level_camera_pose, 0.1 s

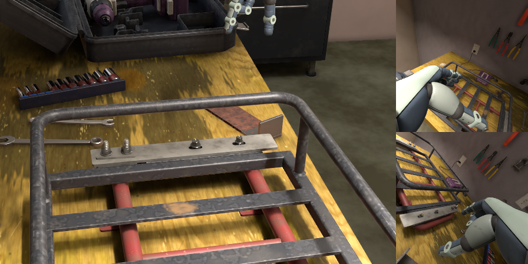R 85 360 934, -8 95 -29, -76 -25 -60, 50, tips 13 -3 105, 12 81 106, 5 37 62, -8 34 55. L 242 119 585, -71 53 46, 44 -17 88, 81, tips 13 10 103, 18 -89 104, 3 -89 105, -11 -90 102. Camera 1470, 1 50 86, 100 -2 0
R521590484492595471424475440050t500500500i500500500m500500500r500500500 L560530396429553546544483588081t500500500i500500500m500500500r500500500

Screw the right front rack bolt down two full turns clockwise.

done
